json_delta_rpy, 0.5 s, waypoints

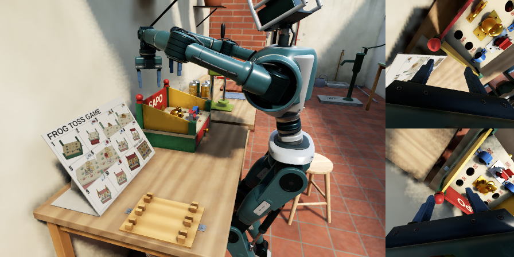R 581 -261 302, 4 0 -100, -82 57 -3, 70. L 565 73 306, 0 0 -100, -85 -53 -1, 70. Base. Camera 44 1018 563, 29 -87 -40, -95 -32 1

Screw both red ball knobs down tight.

{"right": {"position": {"x": -62.1, "y": -1.4, "z": 7.7}, "rotation": {"roll": 0.3, "pitch": 0.5, "yaw": -0.1}}, "left": {"position": {"x": -61.2, "y": -1.6, "z": 10.4}, "rotation": {"roll": -0.1, "pitch": 0.4, "yaw": 0.0}}, "base": {"forward": 0.1, "left": -0.1, "turn_left": 0.0}}
